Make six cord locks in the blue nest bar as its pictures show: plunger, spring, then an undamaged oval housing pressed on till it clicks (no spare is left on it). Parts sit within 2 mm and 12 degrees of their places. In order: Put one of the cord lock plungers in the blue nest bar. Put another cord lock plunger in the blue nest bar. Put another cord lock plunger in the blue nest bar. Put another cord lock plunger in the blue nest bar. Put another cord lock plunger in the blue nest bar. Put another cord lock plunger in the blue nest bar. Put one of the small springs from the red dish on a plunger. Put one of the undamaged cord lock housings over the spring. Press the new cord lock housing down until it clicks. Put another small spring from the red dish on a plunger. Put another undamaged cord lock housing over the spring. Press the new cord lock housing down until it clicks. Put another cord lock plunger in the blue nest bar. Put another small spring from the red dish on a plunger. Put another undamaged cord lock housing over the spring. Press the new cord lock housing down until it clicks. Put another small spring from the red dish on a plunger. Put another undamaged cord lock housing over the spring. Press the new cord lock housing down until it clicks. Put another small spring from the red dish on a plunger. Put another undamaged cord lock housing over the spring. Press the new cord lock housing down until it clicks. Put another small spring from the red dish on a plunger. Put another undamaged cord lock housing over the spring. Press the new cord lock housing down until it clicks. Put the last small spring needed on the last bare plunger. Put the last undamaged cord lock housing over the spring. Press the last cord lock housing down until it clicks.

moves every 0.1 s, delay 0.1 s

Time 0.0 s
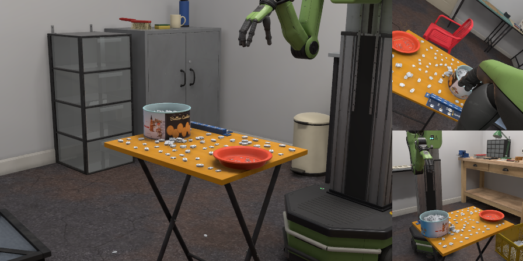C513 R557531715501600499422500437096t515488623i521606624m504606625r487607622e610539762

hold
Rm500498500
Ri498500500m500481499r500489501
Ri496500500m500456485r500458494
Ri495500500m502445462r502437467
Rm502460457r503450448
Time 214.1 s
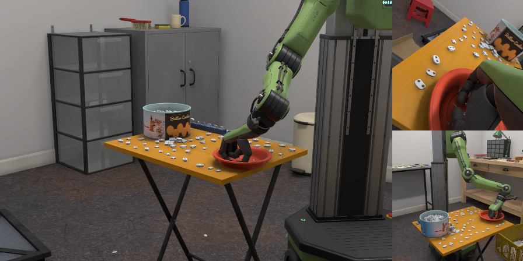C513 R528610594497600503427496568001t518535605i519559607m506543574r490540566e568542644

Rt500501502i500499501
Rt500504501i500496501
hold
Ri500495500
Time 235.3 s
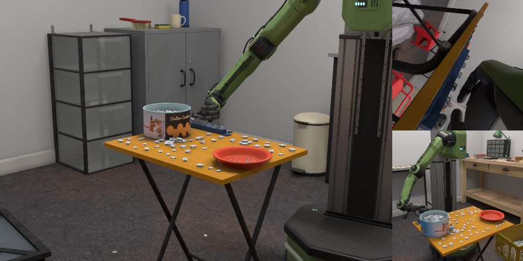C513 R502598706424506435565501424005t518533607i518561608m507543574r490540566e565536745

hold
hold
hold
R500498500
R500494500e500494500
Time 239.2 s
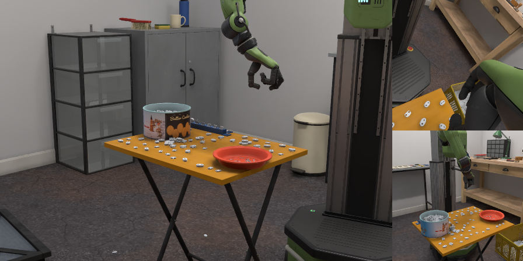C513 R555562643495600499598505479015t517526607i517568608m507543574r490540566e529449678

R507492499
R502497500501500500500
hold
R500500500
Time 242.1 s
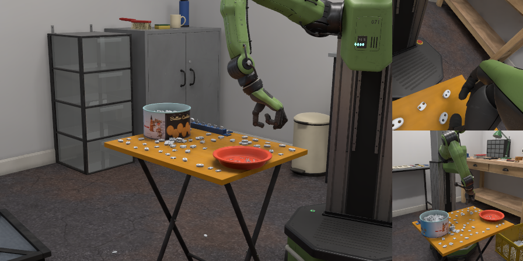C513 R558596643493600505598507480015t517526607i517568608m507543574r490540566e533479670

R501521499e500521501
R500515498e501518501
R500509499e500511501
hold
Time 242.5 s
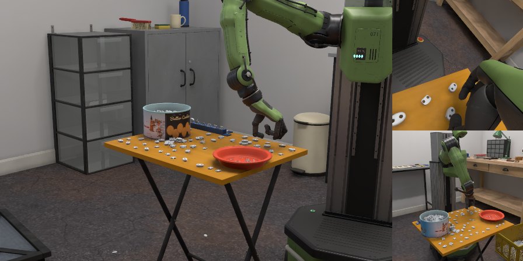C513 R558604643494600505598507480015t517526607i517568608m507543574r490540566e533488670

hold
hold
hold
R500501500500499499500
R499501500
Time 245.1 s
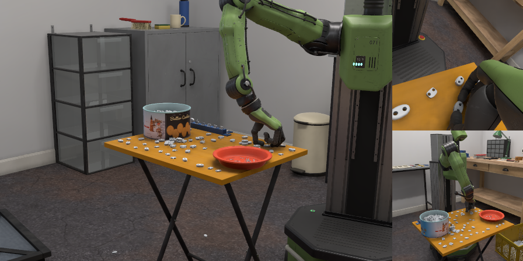C513 R558610643495600505598506481008t518530606i518563607m507543572r490540564e533495670

Ri501494498m500500497r500501498
Rt500506497i501493497m500500497r500501498
Rr500500497
Rt501507497i502492496m500500497r500500497
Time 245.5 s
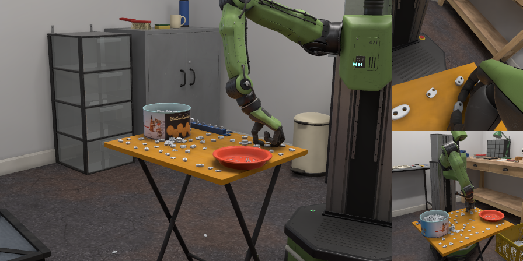C513 R558610643495600505598506481008t518530606i518563608m507543569r490541561e533495670

Ri502491496
Rm500500497r500501498
Ri501492496r500501498
R500498500t500506497i501493497m500501498r500501498
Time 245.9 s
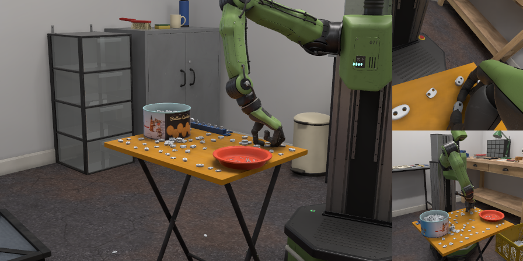C513 R558610643495600505598506481008t518530606i518563608m507544565r490542558e533495670

R500492500m500501498r500501498e500492500
R500484500t500505497e500485500
R500481501m500501499e500482500
R500485501i500494497e500485500
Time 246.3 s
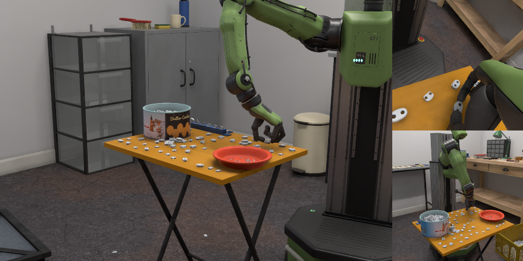C513 R558605643495600505598506481009t518530606i518563608m507545563r490543556e533491670

Rt500504498
hold
hold
hold
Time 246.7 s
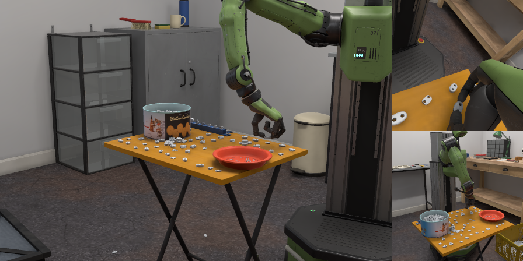C513 R558603643495600505598506481009t518530607i518563608m507545563r490543556e533488670

hold
R500497500
R500492500e500493500
R500489500e500489500
R500490500e500492499
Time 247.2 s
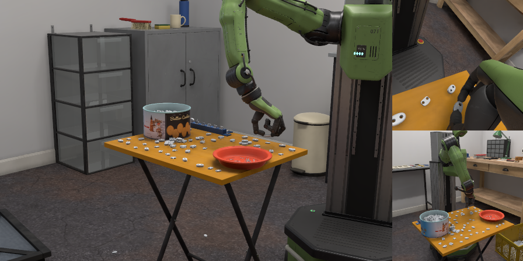C513 R558600643495600505598506481009t518530607i518563608m507545563r490543556e533486670

hold
hold
hold
hold
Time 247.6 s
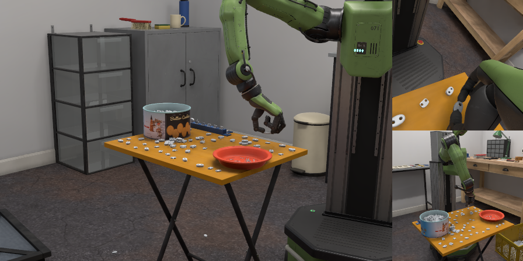C513 R558599643495600505598506481009t518530607i518563608m507545563r490543556e533484670

hold
B500500494
B500500481
B500500465
R500500501 B500500450
B500500439
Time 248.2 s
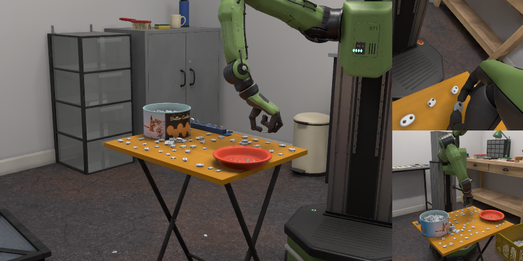C513 R555599648495600506597506476009t518530607i518563608m507545563r490543556e532484676

B500500431
B500500427
B500500428
R500500500 B500500432
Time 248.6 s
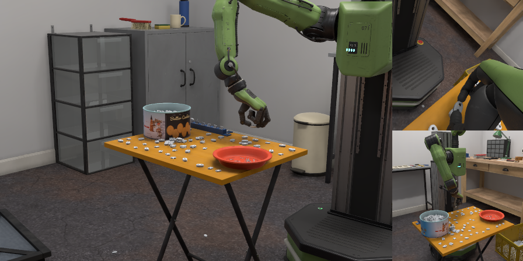C513 R548599668497600506590506458009t518530607i518563608m507545563r490543556e531484701

B500500441
B500500452
B500500467
B500500483
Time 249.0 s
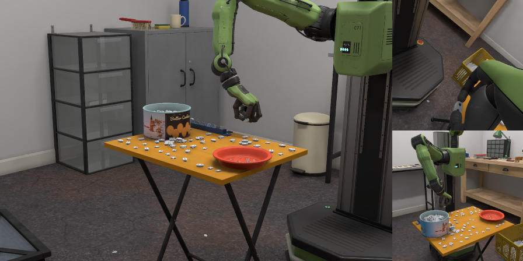C513 R545599687498600506581506442009t518530607i518563608m507545563r490543556e534484722

hold
hold
hold
hold
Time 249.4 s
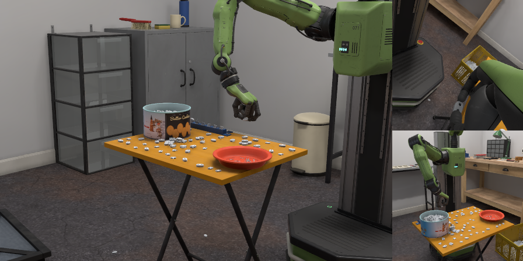C513 R545599690498600507580506440009t518530607i518563608m507545563r490543556e535484726

R496499500498500501500
R491498499495500503500
R486497499493501504500
R482496499490501506500
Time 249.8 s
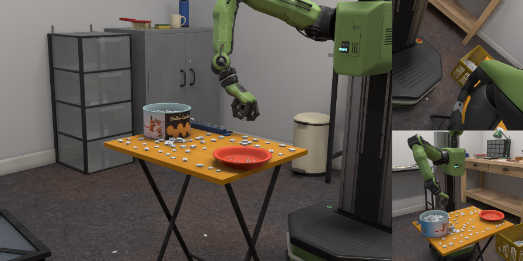C513 R543598690496600503580505440009t518530607i518563608m507545563r490543556e535484728

R478495500488501507500
R475495501486501508500
R475495503485501509500
R477495504484501509500
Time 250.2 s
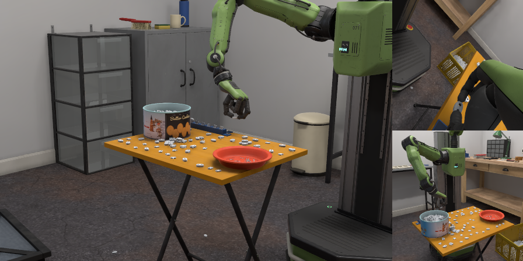C513 R534596689486598487578503438009t518530607i518563608m507545563r490543556e537486741

R478495504485502509500
R479495505485502510500
R481496506486501510500
R482497507486501510500
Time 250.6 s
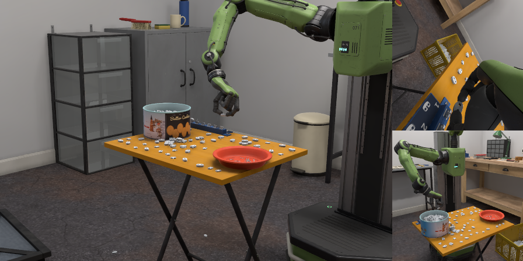C513 R524594691473590466577499436009t518530607i518563608m507545563r490543556e542494758

R484497507486502509500
R485497507487503509500
R486498508487503510500
R486499508487502510500
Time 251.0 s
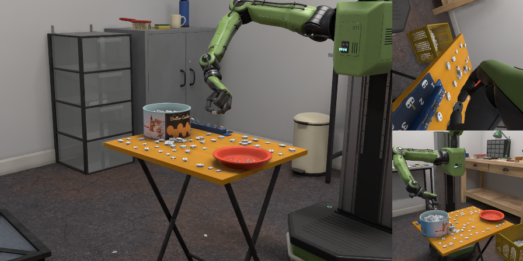C513 R516592693460576450575497434009t518530607i518563608m507545563r490543556e548504771

R487499508488502510500
R488500507489503510500
R490499507489503510500
R490500507489503509500
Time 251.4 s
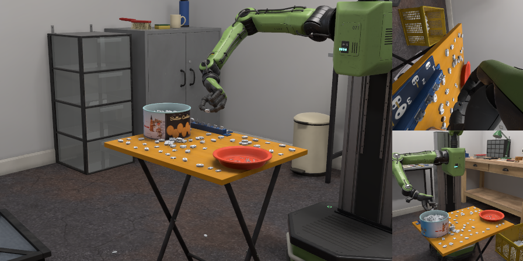C513 R510591696448560439574496433009t518530607i518563608m507545563r490543556e556516780

R491501507489503509500
R491501507490503509500
R492502507490503509500
R493503506491504509500
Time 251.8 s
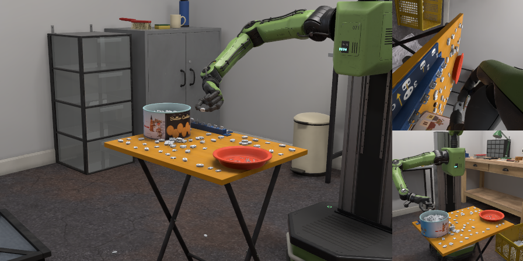C513 R506591699438542434571495430009t518530607i518563608m507545563r490543556e563528784

R494504506491504508500
R495505506492504508500
R495506506492504508500
R496506506492504508500
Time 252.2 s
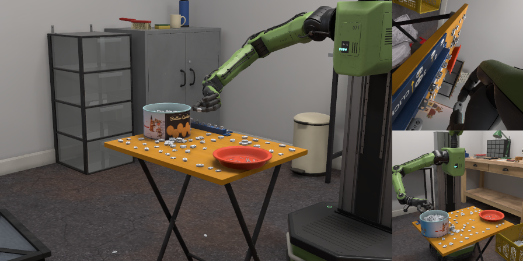C513 R503591702430525433568495427009t518530607i518563608m507545563r490543556e570540785

R497506506493504507500
R498506505495503505500
R499505503497503504500
R499503501498502503500
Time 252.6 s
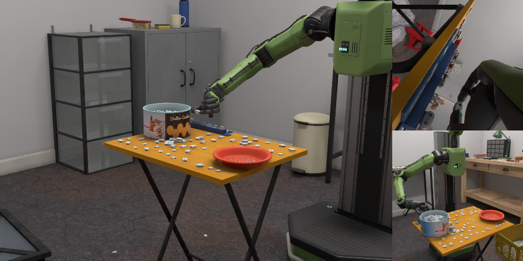C513 R501593705425511435565494424009t518530607i518563608m507545563r490543556e575549784

R499502501
hold
hold
hold
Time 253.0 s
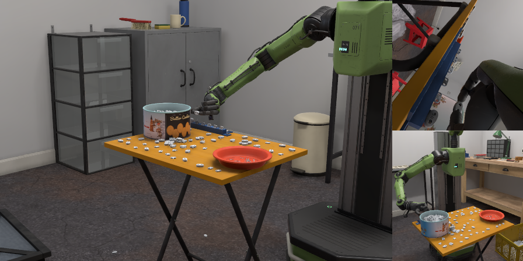C513 R501594705423508436563494423009t518530607i518563608m507545563r490543556e576552784

R501501500t499504498
R501504500e500506500
R500506500e500508500
hold
R500501499
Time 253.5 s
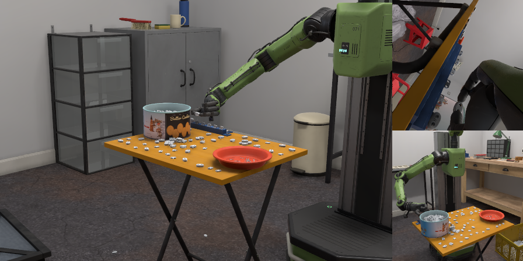C513 R501596705423508436564494423009t517530607i518563608m507545563r490543556e576553784

hold
hold
hold
R500499500
R500495500e500497500
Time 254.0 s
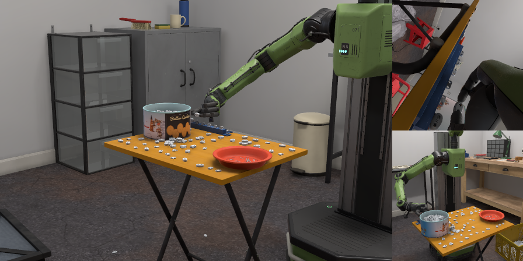C513 R501596705423508436563494423009t517530607i518563608m507545563r490543556e576553784

R500491500e500493500
R500492500e500493500
hold
hold
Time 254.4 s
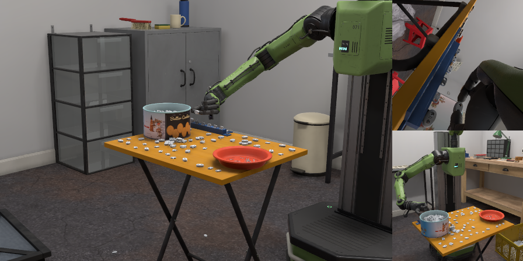C513 R501593705423508436564494423009t517530607i518563608m507545563r490543556e576551784

R500500500499500500500
hold
R500500500500500500500
R500503500500501500500
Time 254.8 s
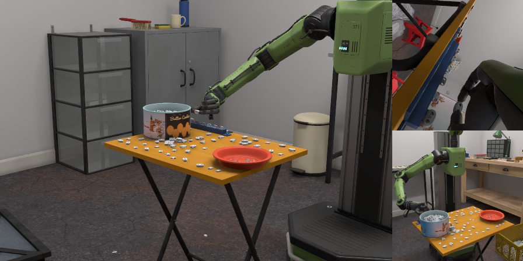C513 R501593705423507436564494423009t517530607i518563608m507545563r490543556e576551784

R502508500499503501500
R502510500499504501500
hold
hold
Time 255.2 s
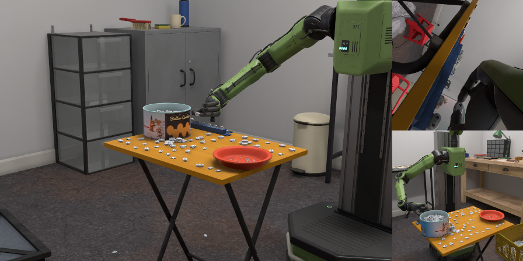C513 R501596706421506439561493421009t517530607i518563608m507545563r490543556e578554783

hold
R500502500500501500500
R500504500500502499500
R499504500500502499500
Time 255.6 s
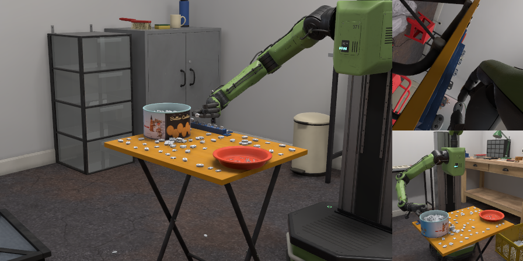C513 R501597706420506440559493420009t517530607i518563608m507545563r490543556e579555783

hold
hold
hold
R500502500
R500506500e500507500
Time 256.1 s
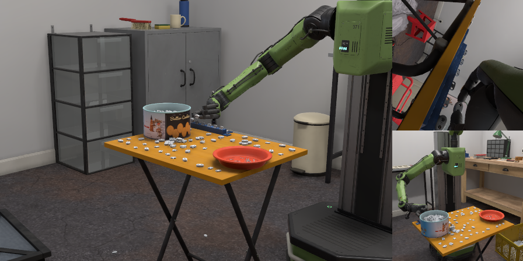C513 R501598706419507441558493419009t517530607i518563608m507545563r490543556e579556783

R500509500e500510500
R500508499e500508500
R500503499
hold
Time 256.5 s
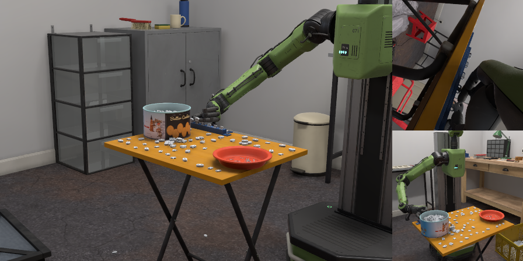C513 R501601706419507441558493419009t516530607i518563608m507545563r490543556e579559783

hold
Rt501503498i501495498
Rt501502499i501497499
Rt500501499i500499499
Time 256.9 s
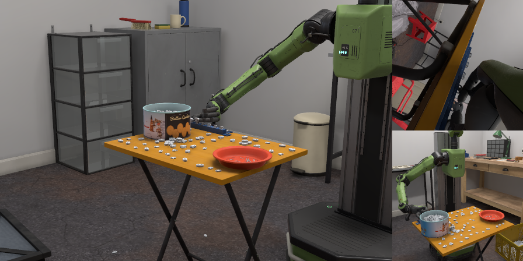C513 R501601706419507441559493419009t517530607i518563608m507545563r490543556e579559783

Rt499500500i500501500
Rt499498500i499502500
Ri500502500
hold
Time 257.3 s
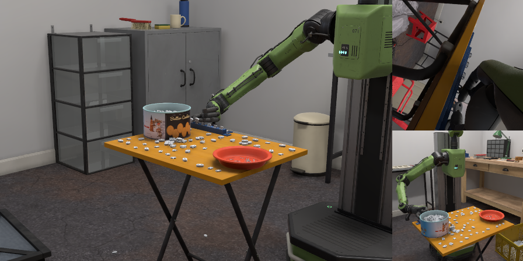C513 R501601706419507441558493419011t516529607i518564608m507545563r490543556e579559783

hold
R501497501500498500500
R502493501500496500500
R503491500502495502500m500499502r500499502
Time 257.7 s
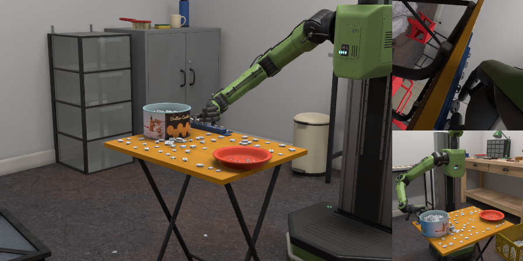C513 R501600706421507440560493420012t516528607i518565608m507545563r490543556e579558783

R503490499505494504500t501500500m500499506r500499505
R503492499504496504500m500498507r500497506
Rm500499507r500498506
Rm499500505r500499505
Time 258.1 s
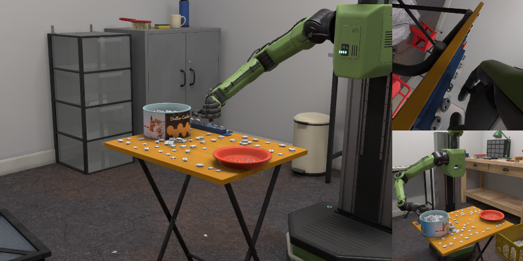C513 R502597705424506435565499424011t517528607i518565608m507543569r490540561e576553784

Rm499500504
Rm500500502
Rr500500501
R499500497
R498500489500503500500
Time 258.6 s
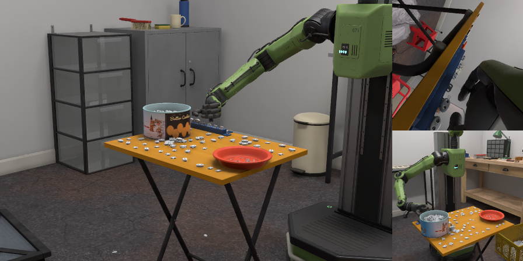C513 R502597705424506435565499424011t517528607i518565608m506543574r490540566e576552784

R499500485501505500500
R501500490501504500500
R502501496
R502501499
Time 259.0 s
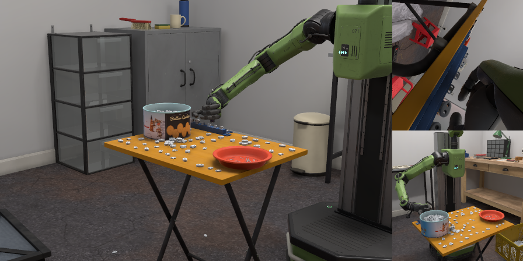C513 R502597701421507439561500421011t517528607i518565608m506543574r490540566e577554784

hold
hold
R500501500500500501500
R500502499499501501500
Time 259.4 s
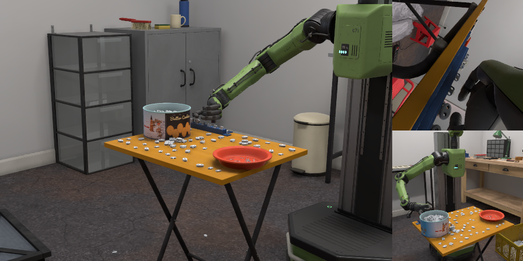C513 R502597701421507439561500421011t517528607i518565608m506543574r490540566e577555784

R500503499499502500500
R500504499500502500500
R500505500500503500500
R499505500500503500500
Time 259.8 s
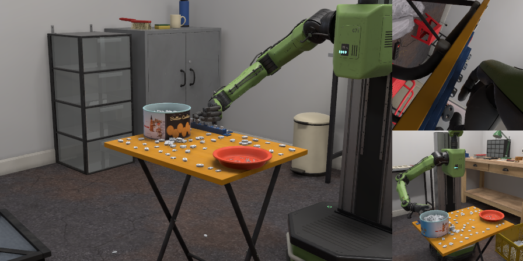C513 R502598701419506441559500419011t517528607i518565608m506543574r490540566e578557783

R499505500t501500499
R500505501501502500500
R500504501t503500500
Rt504500500
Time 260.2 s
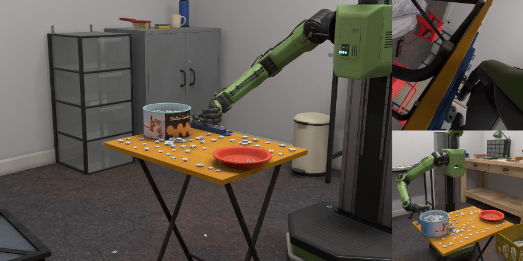C513 R502600701417506444556501417011t515529606i518565608m506543574r490540566e579558783

hold
Rt505500500
hold
R500500501498499499500t506500500
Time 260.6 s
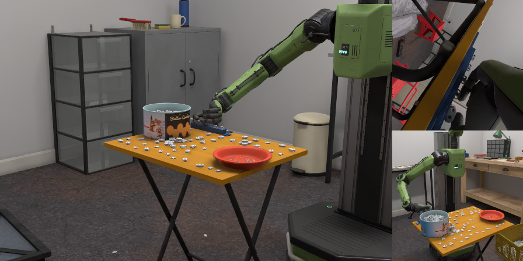C513 R502600701417506444556501417011t515529606i518565608m506543574r490540566e580558783

R500496502496496497500
R496493506495496496500
R486496513497499498500
R482499516499502499500
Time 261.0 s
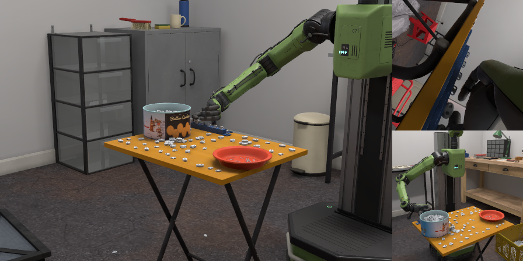C513 R501598702420506441559495420011t520529606i518565608m506543574r490540566e578557783

R488500510t499500500
Rt497500500
hold
Rt498500500
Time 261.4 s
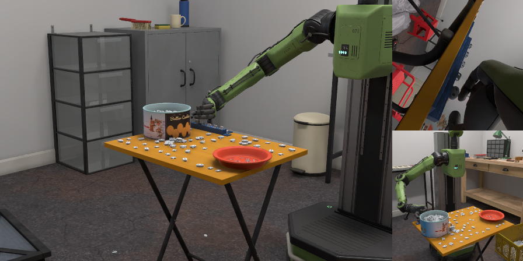C513 R497598706419507442558494419011t519529606i518565608m506543574r490540566e577557782

hold
hold
R500500499500501501500
hold
R500501499500501501500
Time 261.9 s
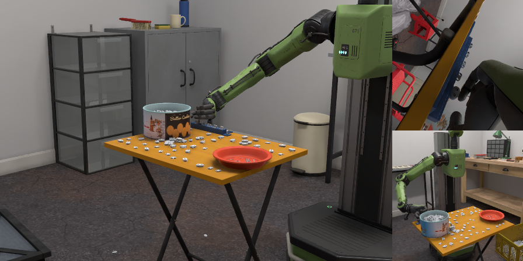C513 R496598706418506442557495418011t518529606i518565608m506543574r490540566e577558782

R500502500
R501501500
R501501501
hold
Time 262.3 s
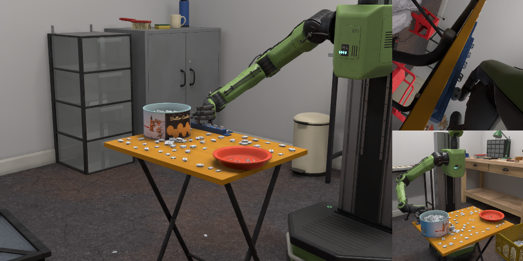C513 R497598706418505443557495418011t518529606i518565608m506543574r490540566e577558782

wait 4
R501500500
R501500500500500499500
hold
hold
hold
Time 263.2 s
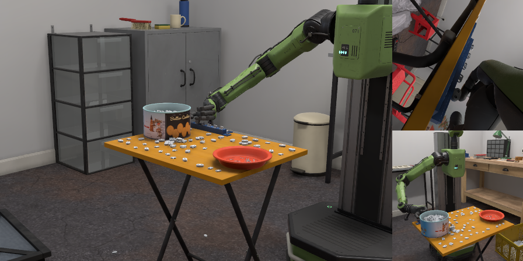C513 R497599706418506443557494418011t518529606i518565608m506543574r490540566e577558782

R500499500
R500497500500499500500
R501496500500498501500
R500496502500498501500
R497497508500498500500
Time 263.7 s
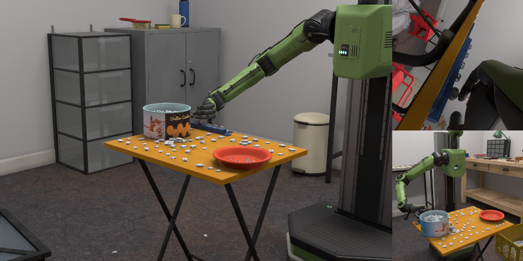C513 R497598706419505441559495419011t518529606i518565608m506543574r490540566e577557782

R495497514500498500500
R496498511
hold
hold
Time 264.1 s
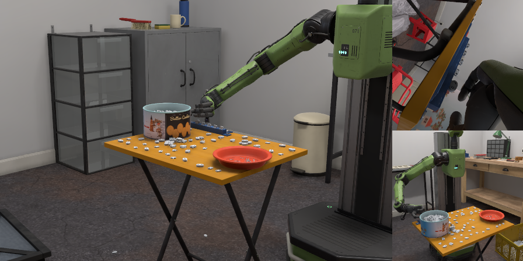C513 R496597710421505439561495421011t518529606i518565608m506543574r490540566e575556783

hold
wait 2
R501497500e500497500
R501491500e500491500
R501484500e500484500
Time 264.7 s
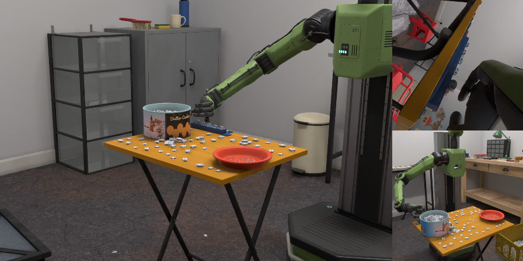C513 R495596710421505440560495420011t518529606i518565608m506543574r490540566e575555783

R500479500e499479500
R500474500e498475500
R500471500e497473501
R501472500e498474500
